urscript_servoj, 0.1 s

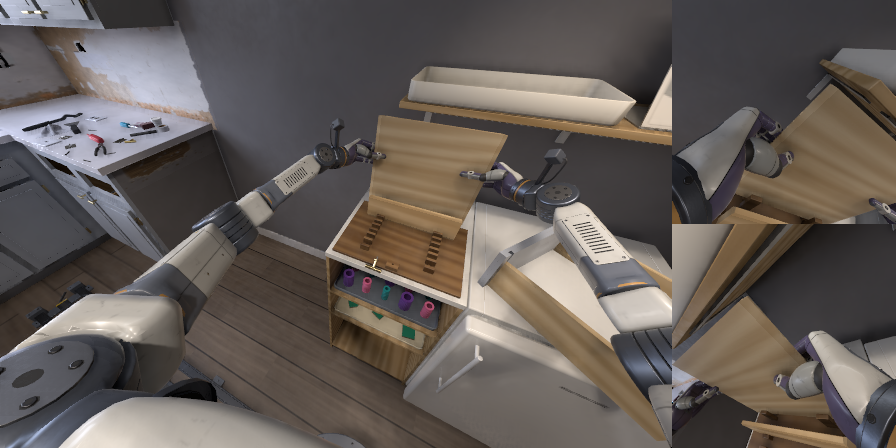R joints 67 23 -52 48 114 -31 20, 817 -99 230, 16 95 -25, 99 -16 2, 0, tips 15 37 124, 20 52 125, 4 53 125, -12 53 123, -27 54 110. L joints 66 27 -51 52 99 -24 36, 835 153 232, 34 -91 -25, -94 -34 -2, 1, tips 15 -36 123, 22 -51 124, 5 -54 125, -13 -57 122, -27 -62 109. Torso joints 708. Base. Head 22 43. Camera 128 31 575, 68 27 -68, 37 -93 0
servoj([1.1706, 0.4004, -0.8997, 0.8311, 1.9821, -0.5473, 0.3556]) # right
rq_move(255) # right
set_thumb([0.015, 0.037, 0.124]) # right
set_index([0.020, 0.052, 0.125]) # right
set_middle([0.004, 0.053, 0.125]) # right
set_ring([-0.012, 0.053, 0.123]) # right
set_little([-0.027, 0.054, 0.110]) # right
servoj([1.1444, 0.4727, -0.8875, 0.9069, 1.7352, -0.4170, 0.6340]) # left
rq_move(252) # left
set_thumb([0.015, -0.036, 0.123]) # left
set_index([0.022, -0.051, 0.124]) # left
set_middle([0.005, -0.054, 0.125]) # left
set_ring([-0.013, -0.057, 0.122]) # left
set_little([-0.027, -0.062, 0.109]) # left
set_torso([0.708])
set_base([0.000, 0.000, 0.0000])
set_head([0.3816, 0.7488])

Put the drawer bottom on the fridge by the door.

servoj([1.2171, 0.4770, -0.9901, 0.9618, 1.9622, -0.4882, 0.4804]) # right
set_thumb([0.020, 0.073, 0.106]) # right
set_index([0.019, 0.036, 0.117]) # right
set_middle([0.005, 0.042, 0.120]) # right
set_ring([-0.011, 0.046, 0.119]) # right
set_little([-0.026, 0.049, 0.108]) # right
servoj([1.1812, 0.5379, -0.9483, 1.0220, 1.6298, -0.3847, 0.8212]) # left
rq_move(255) # left
set_thumb([0.020, -0.069, 0.106]) # left
set_index([0.019, -0.035, 0.116]) # left
set_middle([0.005, -0.044, 0.120]) # left
set_ring([-0.012, -0.049, 0.118]) # left
set_little([-0.027, -0.059, 0.108]) # left
set_base([0.000, 0.000, -0.0001])
